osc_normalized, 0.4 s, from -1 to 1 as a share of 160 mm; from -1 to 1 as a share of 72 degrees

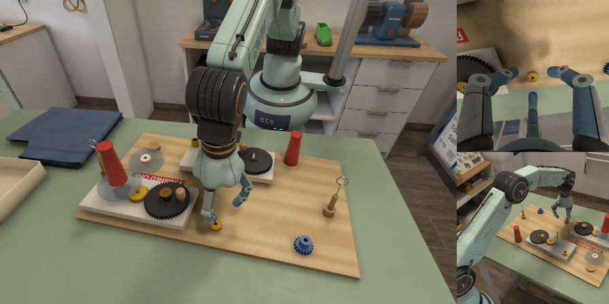R 612 -29 895, 0 0 -100, 55 83 0, 55, tips 0 -35 146, 31 18 147, -31 18 147. Base. Camera 924 84 1318, -73 -22 -65, -30 95 1

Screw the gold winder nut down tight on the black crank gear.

[0.094, -0.016, -0.097, 0.000, 0.000, 0.000, 0.22, 0.000, 0.000, 0.000, 0.000, 0.000, 0.000, 0.000, 0.000, 0.000, 0.000, 0.000, 0.000]
